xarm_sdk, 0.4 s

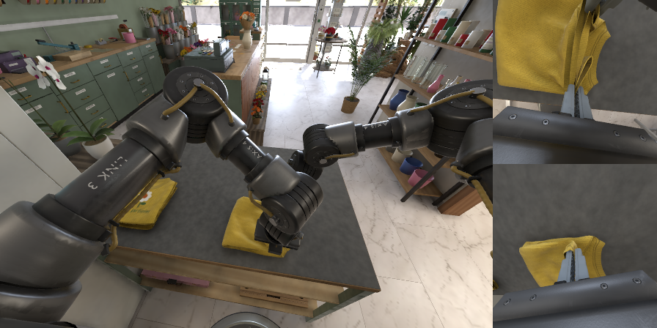R 502 -73 865, 3 22 -98, -14 -97 -22, 4. L 368 -53 864, 21 -2 -98, -14 -99 0, 4. Base. Camera 133 7 1398, 73 7 -68, 10 -100 0
right.set_servo_cartesian([501.7, -72.6, 865.0, -167.2, -0.1, -8.1])
right.set_gripper_position(30)
left.set_servo_cartesian([367.7, -53.2, 864.0, -179.7, -12.0, -8.0])
left.set_gripper_position(35)
base.move(0.0, 0.0, 0.0)

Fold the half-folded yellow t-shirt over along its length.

right.set_servo_cartesian([498.9, -87.9, 842.6, -164.0, -0.2, -8.1])
right.set_gripper_position(42)
left.set_servo_cartesian([365.0, -68.5, 841.2, -179.9, -12.0, -8.0])
left.set_gripper_position(43)
